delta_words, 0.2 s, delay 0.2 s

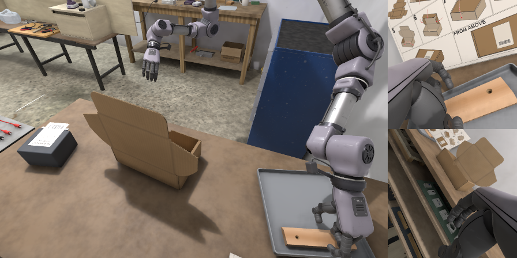R -201 500 912, -17 94 -28, 14 -26 -96, 41, tips 15 19 125, 23 75 126, 5 75 125, -13 75 122, -34 75 109. L 332 528 172, -13 99 -8, -7 7 100, 31, tips 15 -14 109, 24 -78 110, 5 -44 74, -11 -40 66, -27 -38 59. Base. Camera 561, 1 69 73, 100 -1 0

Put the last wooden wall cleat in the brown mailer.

R right 0 close 1t500500500i500500500m500500500r500500500l500499500 L left 2 tipaway 0 close 1t500500500i500500500m500500499r500500500l500500499 B500500500
